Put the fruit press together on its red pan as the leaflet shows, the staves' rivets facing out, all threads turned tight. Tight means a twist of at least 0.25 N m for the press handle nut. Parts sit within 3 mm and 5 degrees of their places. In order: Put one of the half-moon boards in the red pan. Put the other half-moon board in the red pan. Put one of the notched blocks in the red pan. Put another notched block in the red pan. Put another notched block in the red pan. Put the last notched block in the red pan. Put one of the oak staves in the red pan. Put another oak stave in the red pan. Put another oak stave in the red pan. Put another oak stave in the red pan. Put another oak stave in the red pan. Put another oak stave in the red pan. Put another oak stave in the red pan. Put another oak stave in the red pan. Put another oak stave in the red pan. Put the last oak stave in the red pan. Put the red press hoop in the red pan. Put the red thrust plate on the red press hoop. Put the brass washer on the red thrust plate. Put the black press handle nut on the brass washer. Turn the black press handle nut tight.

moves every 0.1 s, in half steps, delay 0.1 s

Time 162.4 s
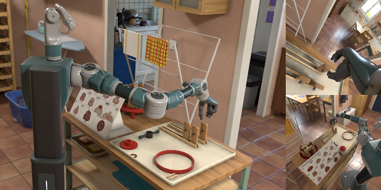C520 R592685681500600501576499565041t515519624i524574625m506575625r490540566l479539560e518641602

R499510502i500496500
R498520504t500504500i500496500m500495500
R497528503498498499500t500504500i500496500m500495500
R497530501i500496500m500495500
R496530500t500504500i500496500m500495500
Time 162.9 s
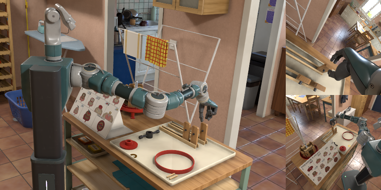C520 R592689681500600500575500566028t515525624i524569625m506568625r490540566l479539560e519641602

R496524500t500504500i500496500m500495500
R498516499t500504500i500496500m500495500
Rt500504500i500496500m500495500
R497500501t500504500i500496500m500495500
Rt500504500i500496500m500495500
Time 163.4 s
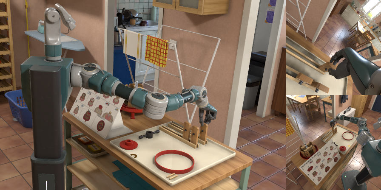C520 R592695681500600500575500566015t515530624i524562625m506560625r490540566l479539560e519642602

Rt500504500i500495500m500495500
Rt500502500i500495500m500499500
Rt500499500i500495500
Rt500502499i500498500m500498499
Rt501510498i499498499m500495498r500500499l500500499
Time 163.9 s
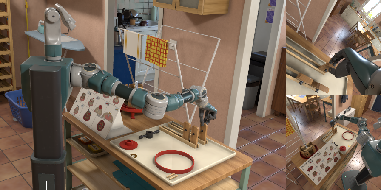C520 R592695681500600500575500566009t515532625i524556626m506556626r490540566l479539560e519642602

Rt501517495i499495498m499492497r500500497l500500497
Rt502521493i498492497m499491496l501500497
R497498501t502519493i498491496m499490495r500500497
R497486501t502519493i498491496r500500497l501501498
R495470502m499490495l500500498
